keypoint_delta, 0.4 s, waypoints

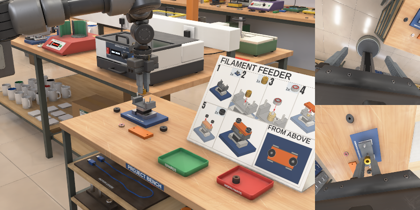R -55 480 1402, 0 100 0, 75 0 66, 18. L -461 263 1510, 0 100 0, 73 0 -68, 110. Base. Camera 596, 0 36 93, 100 1 0

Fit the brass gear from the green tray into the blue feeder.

R500522500514499512487499488 L500500500 B500500500
